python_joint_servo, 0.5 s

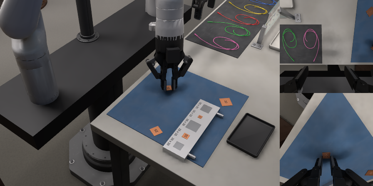R joints 43 29 3 118 24 35 -108, 398 -138 27, 18 -19 -97, 73 68 0, 19. L joints 27 18 -11 106 4 57 140, 373 103 145, 0 0 -100, 0 -100 0, 85. Camera 711 -723 604, -42 59 -69, 82 58 0
right.servo_j([0.757, 0.514, 0.054, 2.052, 0.417, 0.606, -1.877])
right.gripper.move(0.019)
left.servo_j([0.472, 0.308, -0.197, 1.845, 0.071, 0.995, 2.442])
left.gripper.move(0.085)

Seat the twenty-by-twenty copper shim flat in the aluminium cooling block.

right.servo_j([0.668, 0.474, 0.078, 1.981, 0.342, 0.725, -1.851])
right.gripper.move(0.017)
